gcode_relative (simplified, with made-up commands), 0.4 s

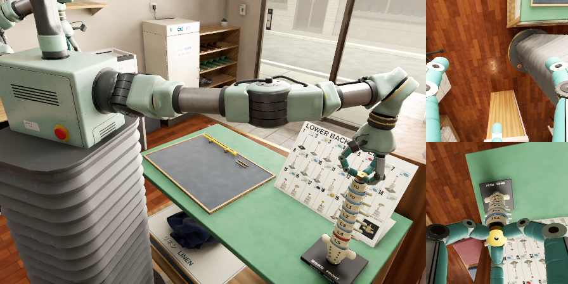R 131 -822 332, -3 2 -100, 92 40 -2, 21, tips 0 -20 132, 17 7 132, -15 9 132. L 344 293 454, 0 0 -100, 0 -100 0, 142, tips 0 82 147, 71 -41 147, -71 -41 147. Base. Camera -592 -663 778, 82 28 -49, 34 -94 3

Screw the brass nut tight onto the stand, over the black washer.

T1 G91 G1 X-0.8 Y-1.1 Z-0.2 A-0.1 B0.2 C-50.0 S6.0
